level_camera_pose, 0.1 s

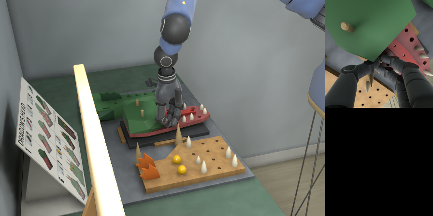R 1 724 1194, 2 99 13, 57 -11 81, 0, tips 0 -10 176, 15 15 178, -15 4 176. Base. Camera 809, -2 49 87, 100 3 0
R500681549502599513557489581000t500500500i500500500m500500500 B500500500

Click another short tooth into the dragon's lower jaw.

R500681549502599513557488581000t500505498i500493498m500499500
